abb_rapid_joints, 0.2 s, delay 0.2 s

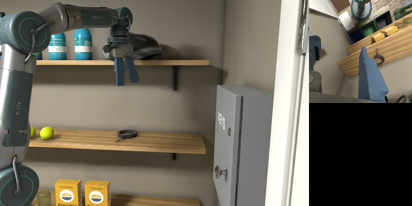R joints -15 5 76 0 99 15, 460 116 307, 0 0 -100, 0 100 0, 90. Torso joints 485. Camera -24 -711 378, 61 77 -16, 78 -62 0
MoveAbsJ [-15.1,5.3,76.1,0.0,98.5,15.1], vmax, fine, tool0;
g_MoveTo 90.0;
Set_torso [485.3];

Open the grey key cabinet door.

MoveAbsJ [-13.3,4.1,78.0,0.6,97.1,14.4], vmax, fine, tool0;
g_MoveTo 87.0;
